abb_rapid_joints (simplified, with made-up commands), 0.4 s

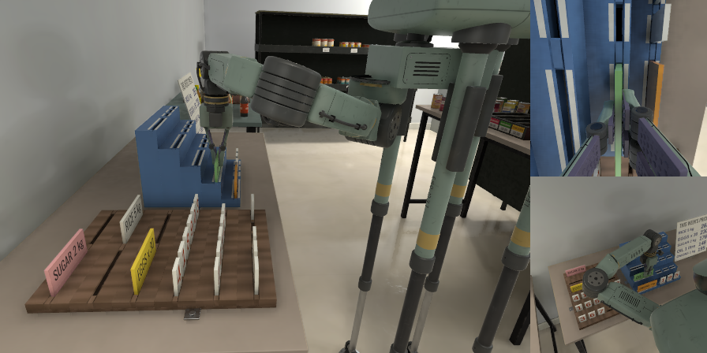R joints -50 106 80 122 71 90 17, 611 -91 88, 0 0 -100, -100 0 0, 5. Torso joints 597. Base. Camera 540 790 400, -6 -92 -38, -100 6 3
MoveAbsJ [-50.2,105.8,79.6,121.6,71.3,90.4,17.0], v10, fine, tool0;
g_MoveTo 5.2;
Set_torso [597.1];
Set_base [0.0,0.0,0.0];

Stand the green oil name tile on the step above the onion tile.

g_MoveTo 23.2;
